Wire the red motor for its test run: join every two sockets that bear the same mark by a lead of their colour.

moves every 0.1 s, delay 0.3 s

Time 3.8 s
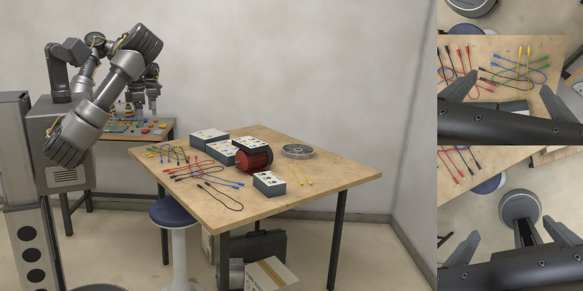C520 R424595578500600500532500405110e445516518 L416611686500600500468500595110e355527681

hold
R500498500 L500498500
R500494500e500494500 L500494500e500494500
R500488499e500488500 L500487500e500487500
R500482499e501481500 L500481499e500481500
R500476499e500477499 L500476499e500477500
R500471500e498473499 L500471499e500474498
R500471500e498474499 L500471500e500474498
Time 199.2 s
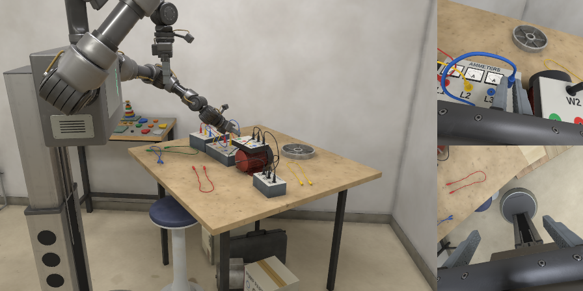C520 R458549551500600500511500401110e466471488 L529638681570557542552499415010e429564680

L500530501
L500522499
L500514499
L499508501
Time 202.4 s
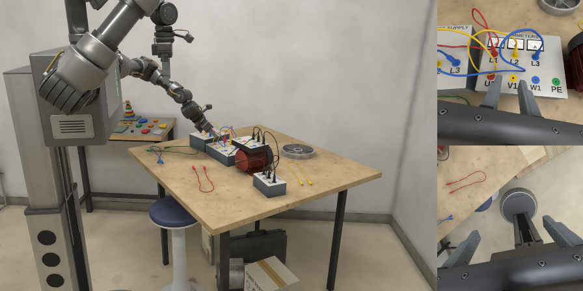C520 R458549551500600500511500401110e466471488 L495644690553576539543516411028e411556688

L445503515497506520500
L446504516497507520500
L446505516496507519500
L445506516496507519500
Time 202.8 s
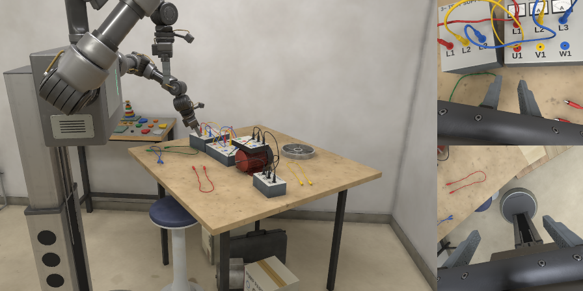C520 R458549551500600500511500401110e466471488 L474644696534588534531524408028e401550690

L445506515495507519500
L445507516495508519500
L445508516494508518500
L444509516494508518500
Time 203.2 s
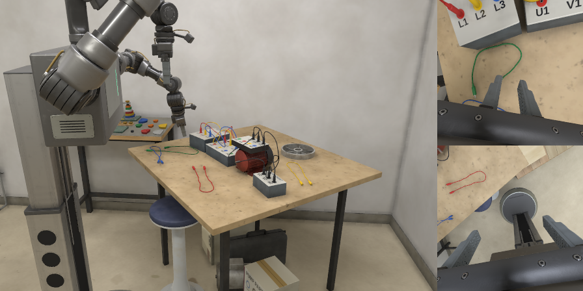C520 R458549551500600500511500401110e466471488 L453646702513595527515525404028e393546691

L443509516493507518500
L443511517492507517500
L443513517492507516500
L444516517492507516500
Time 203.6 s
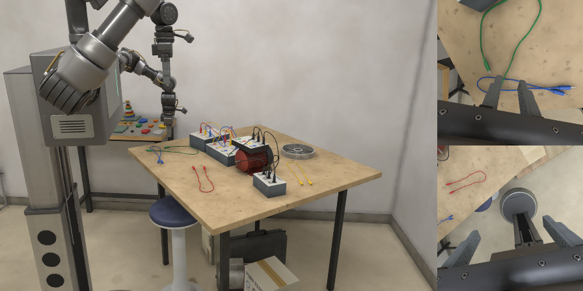C520 R458549551500600500511500401110e466471488 L431649708492598518499518402028e388545691

L447519515493507515500
L459523512494505511500
L473524508496503506500
L487517504
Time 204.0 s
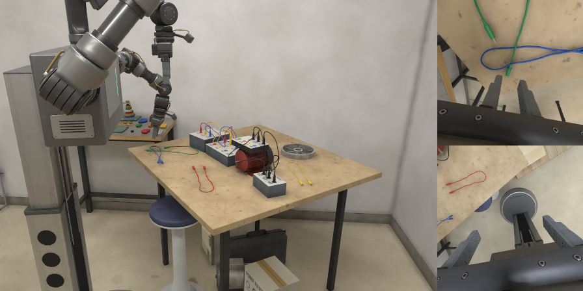C520 R458549551500600500511500401110e466471488 L409655714472596509487506401028e388546691

hold
hold
hold
hold
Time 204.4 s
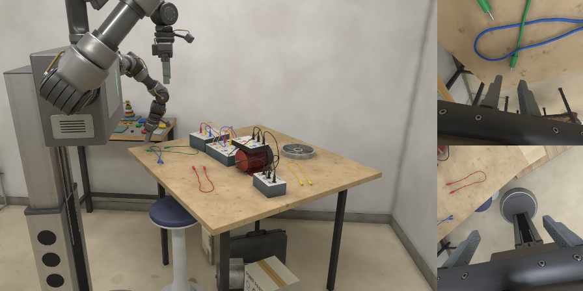C520 R458549551500600500511500401110e466471488 L399663717465594505483499401028e392551690

L502504499501500505489
L504508499502500510500
L507512498503500514500
L507513498503500515500
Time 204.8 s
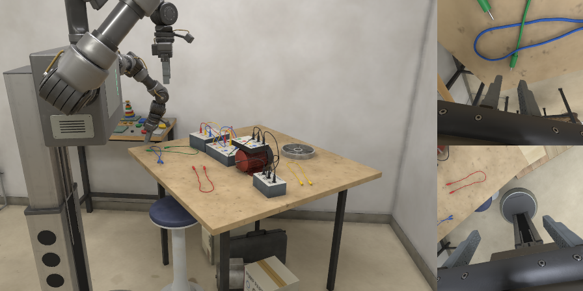C520 R458549551500600500511500401110e466471488 L399663717465593506483500401028e392551690

L506517497502500513500
L503519498502500510500
L501519499
L501516500501501502500
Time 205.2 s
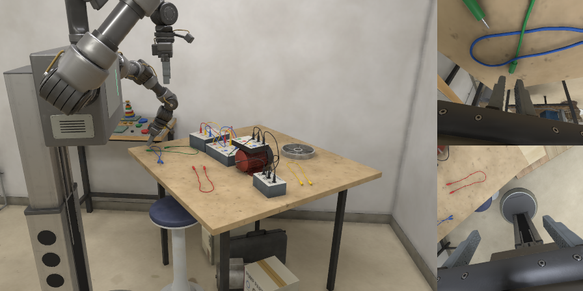C520 R458549551500600500511500401110e466471488 L402668717449586508483500401017e404560688

L499510500
hold
L500501499500500500500
L500502499500500500482
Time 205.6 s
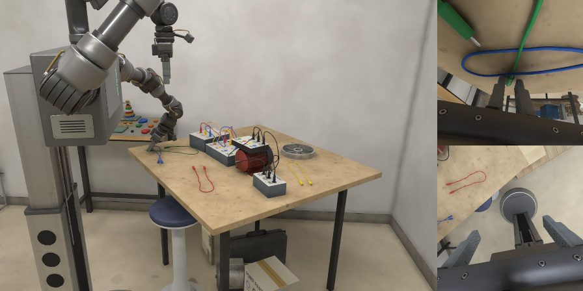C520 R458549551500600500511500401110e466471488 L402674716443582510483500401017e414570684

hold
hold
hold
L500501499
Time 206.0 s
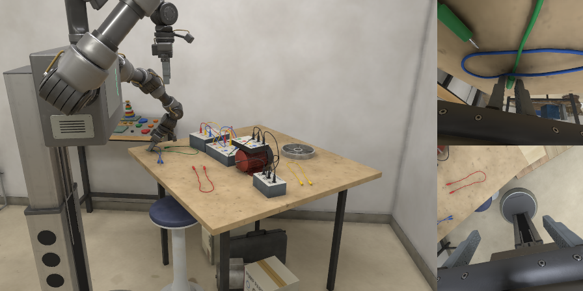C520 R458549551500600500511500401110e466471488 L402675716443581511483501401018e414571683

hold
L501499499
L505485497499499497500
L512470494499499494500
L523459489499499489500
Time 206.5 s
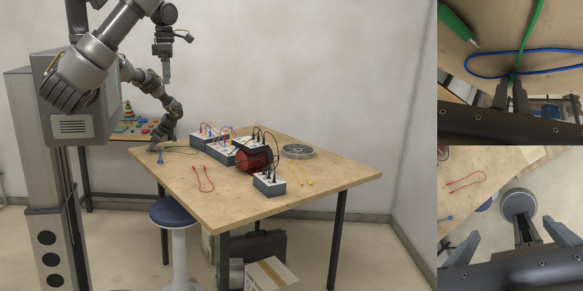C520 R458549551500600500511500401110e466471488 L402675717443581511483501402010e414570684

L532462484499500485500
L525474487499500488500
hold
hold
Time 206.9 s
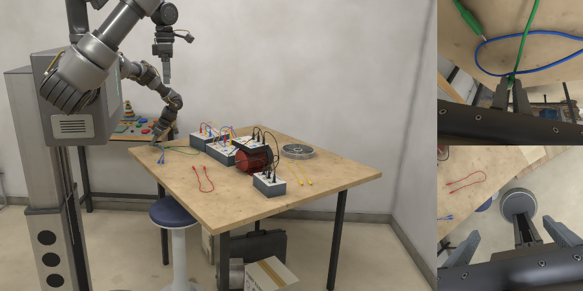C520 R458549551500600500511500401110e466471488 L408664714452587510484502401010e408561688

hold
hold
hold
hold
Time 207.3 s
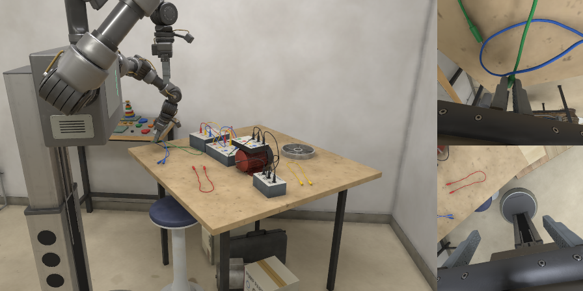C520 R458549551500600500511500401110e466471488 L413659711458590509484502401010e402554689

L499499499
L499500499
hold
hold
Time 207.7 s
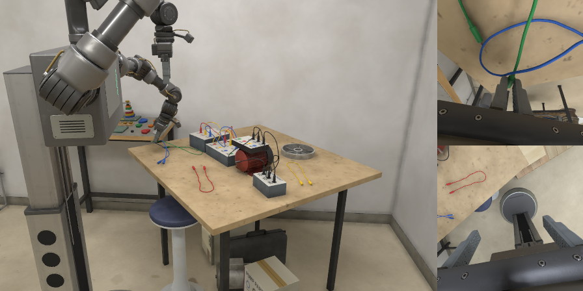C520 R458549551500600500511500401110e466471488 L413659711458590509484502401010e402554689

hold
hold
L518490491500499492500
L536480483499499485500
L549474477498499480500
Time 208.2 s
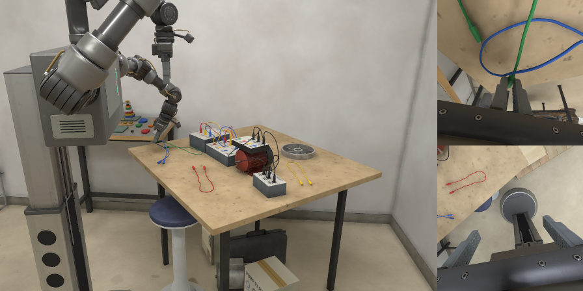C520 R458549551500600500511500401110e466471488 L413659711458590509484502401010e402554689

L549476476498499479500
L550479475498499479500
L550481476498499479500
L552482476498499479500
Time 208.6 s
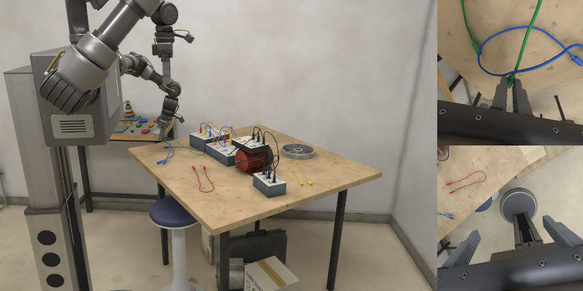C520 R458549551500600500511500401110e466471488 L424653706473596508485504401010e396549690

L552483476497499480500
L552484475497499480500
L552484474497499479500
L553484474498499479500
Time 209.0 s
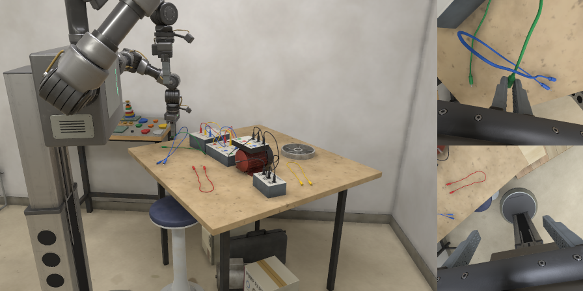C520 R458549551500600500511500401110e466471488 L443646697501600506488506401010e391545691

L553484474497499479500
L553485474497499479500
L553487474497500479500
L554488474497500479500
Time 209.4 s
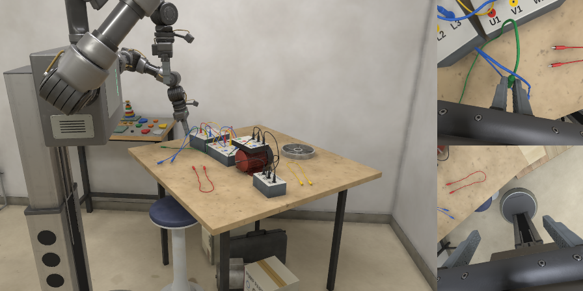C520 R458549551500600500511500401110e466471488 L464639688527596503491506401010e390545691

L554488473497500479500
L553490474497499480500
L554493473497499480500e526514497
L554500473497500480500
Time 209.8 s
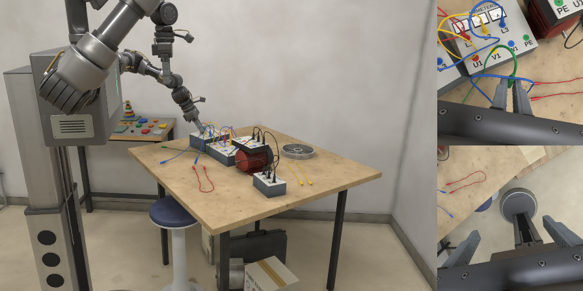C520 R458549551500600500511500401110e466471488 L485634678552585500493504400010e394547691

L552507475497500480500
L536519482498500486500
L520526489499500492500
L507520496
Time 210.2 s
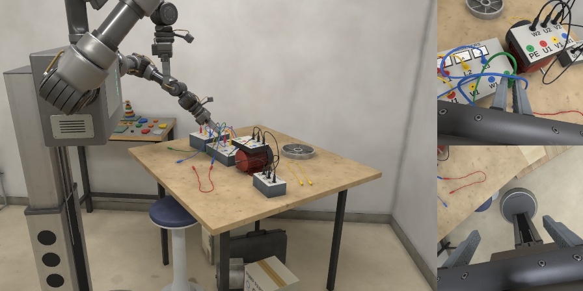C520 R458549551500600500511500401110e466471488 L506631667573568497494502400010e403552690

L502510498500500499500
hold
hold
hold
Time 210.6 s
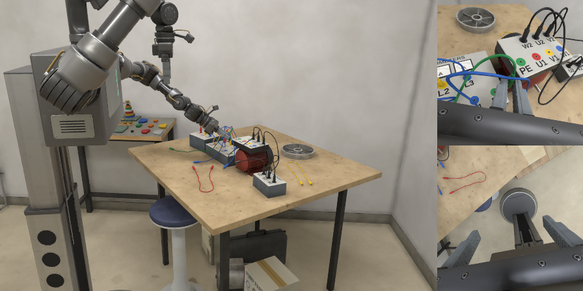C520 R458549551500600500511500401110e466471488 L516639662581558495494500400010e412562687

L500500500
hold
L500500501
hold
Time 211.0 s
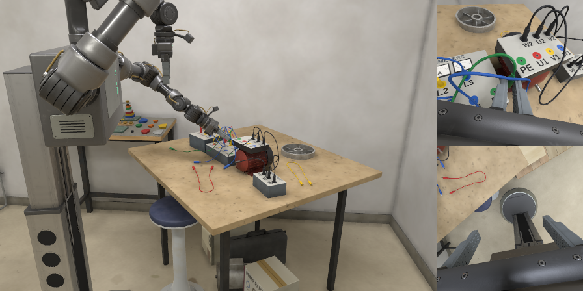C520 R458549551500600500511500401110e466471488 L516639662581558496495500400010e412562686

hold
hold
L504501511500500496500
L506504521499500493500
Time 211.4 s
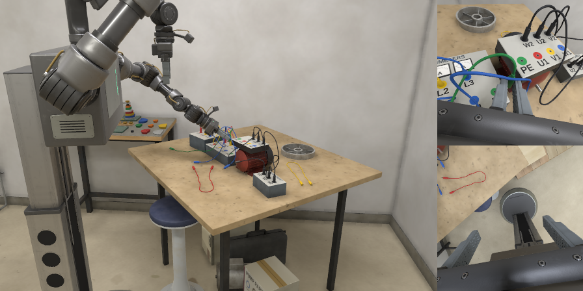C520 R458549551500600500511500401110e466471488 L516639663581558496494500400010e412562686

L505515520500500494500
L502524510500500497500
L500529502
L500526500
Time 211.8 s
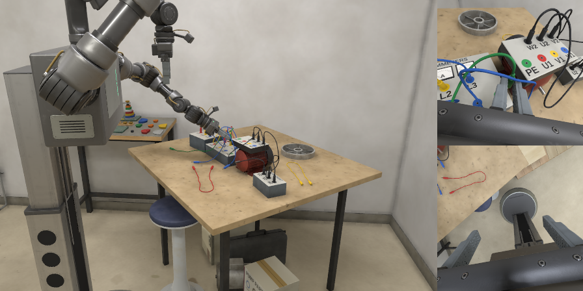C520 R458549551500600500511500401110e466471488 L518640666584554495495500400010e412563686

L500520500
L500513500
L500508500
L501507499
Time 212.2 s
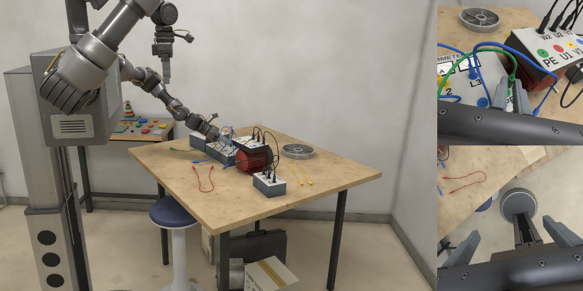C520 R458549551500600500511500401110e466471488 L518649669585552495494500400010e415570684

L501506499
L502506500
L501508500
L500512500
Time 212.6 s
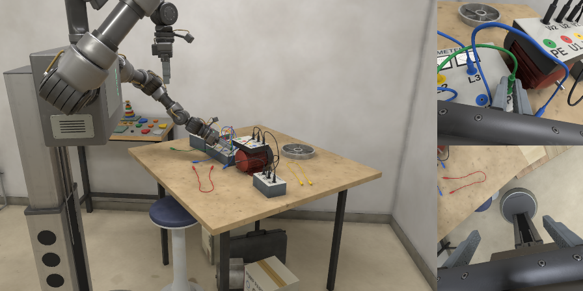C520 R458549551500600500511500401110e466471488 L518654669585552495494500400010e416572682

L500519500
L500520501
L499519500e507507495
hold
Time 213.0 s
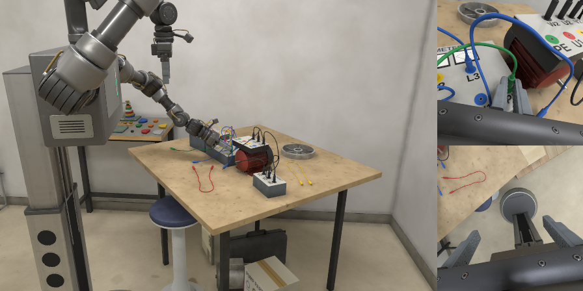C520 R457549551500600500511500401110e466471488 L519656669586551495495500400010e417575681

hold
hold
hold
L500506500
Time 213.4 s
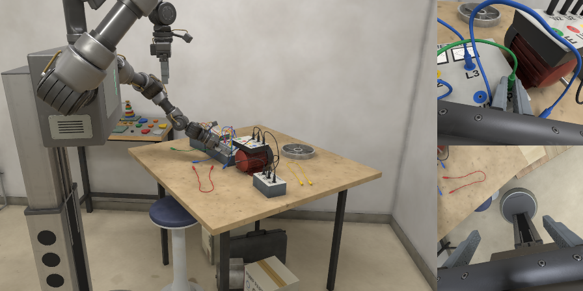C520 R457549550500600500511500401110e466471488 L519658669587549496495500400010e418577680

L500501500500500504515
L500500500
hold
hold
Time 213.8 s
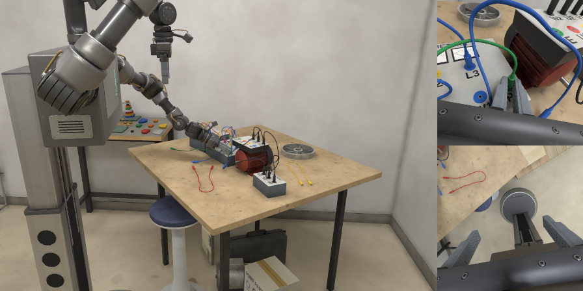C520 R457549551500600500511500401110e466471488 L519658669587550496495500400010e418577680

hold
hold
L498497500
L488487501500500501500
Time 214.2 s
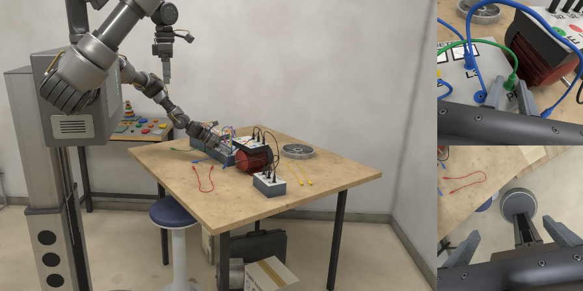C520 R458549551500600500510500401110e466471488 L519658669585552495495500400025e418575681

L477475502499500504503
L468470502498499509500
L466473501496498515500
L469481501496498519500
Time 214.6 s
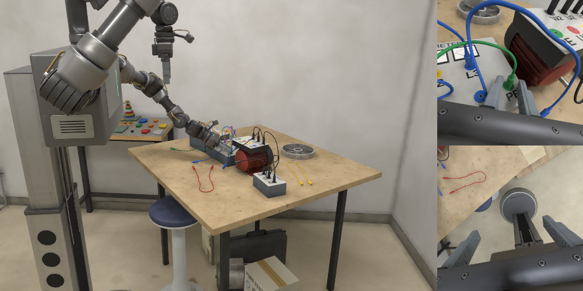C520 R458549551500600500510500401110e466471488 L517657669585552495495500400025e417574682

L473489501495498520500
L477497501495497520500
L477501501496496521500
L478502501497496521500
